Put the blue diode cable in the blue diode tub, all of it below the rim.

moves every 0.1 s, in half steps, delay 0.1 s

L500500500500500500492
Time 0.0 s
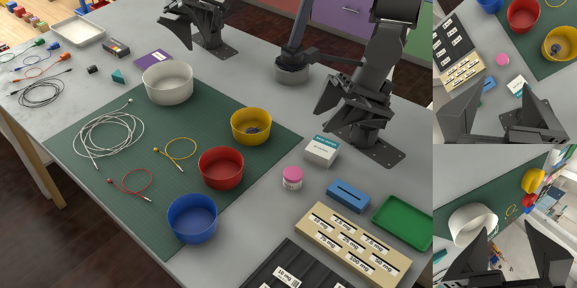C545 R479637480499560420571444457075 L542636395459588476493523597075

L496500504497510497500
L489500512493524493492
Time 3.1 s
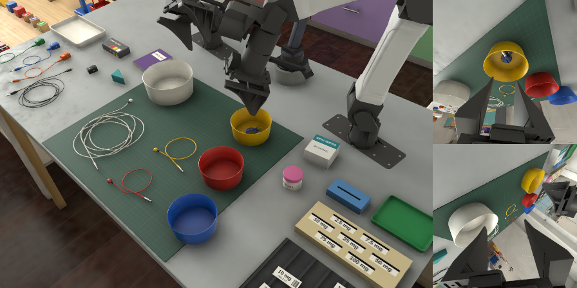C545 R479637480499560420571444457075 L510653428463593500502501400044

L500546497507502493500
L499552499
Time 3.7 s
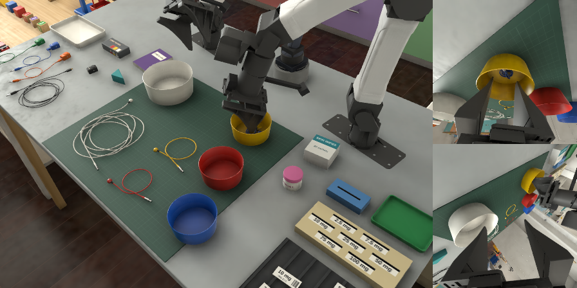C545 R479637480499560420571444457075 L509666428467594504501504400044

L500524497501500499491
L501510499
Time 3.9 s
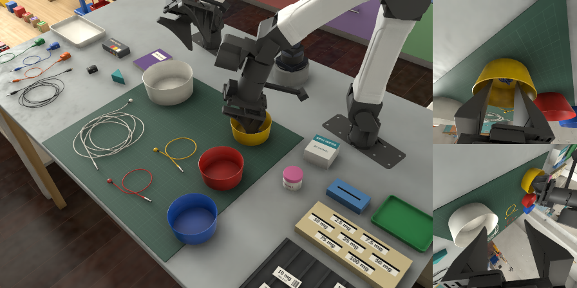C545 R479637480499560420571444457075 L509669428467594504501504400044

L501500499
L503498497
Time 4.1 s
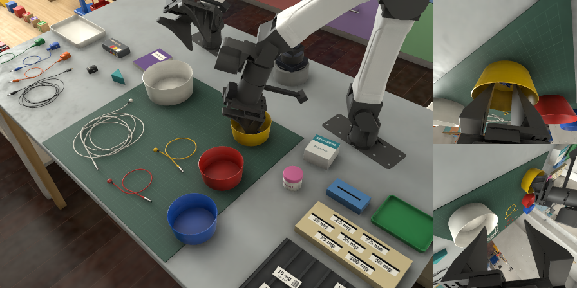C545 R479637480499560420571444457075 L509670428467594504501505400035

L501498499499500499481
hold
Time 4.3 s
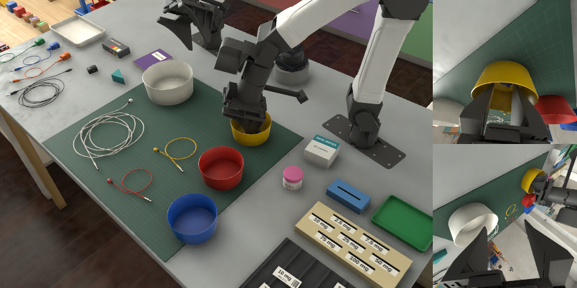C545 R479637480499560420571444457075 L509670427467594504501505400035

hold
hold
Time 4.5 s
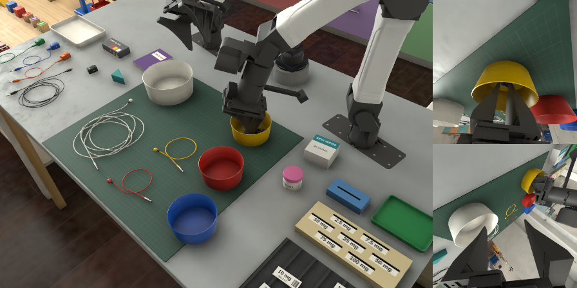C545 R479637480499560420571444457075 L509670428467594504501505400017

L500498497500500500492
L500498497500500500492
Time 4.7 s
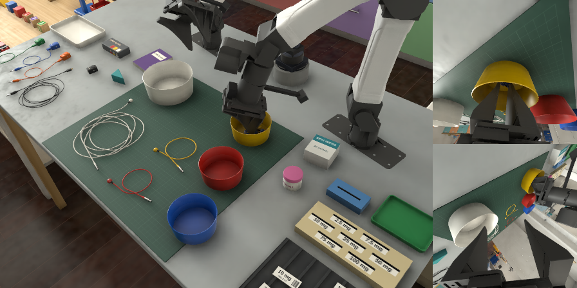C545 R479637480499560420571444457075 L509670428467594504501505400017

hold
hold
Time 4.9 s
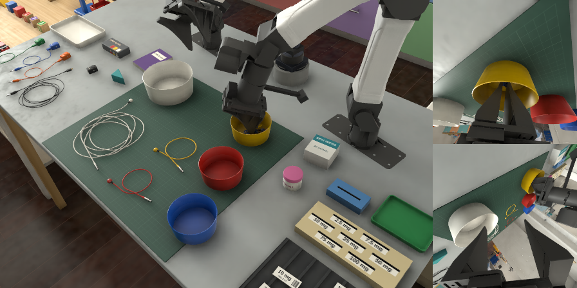C545 R479637480499560420571444457075 L509670427467594504501505400009

hold
hold
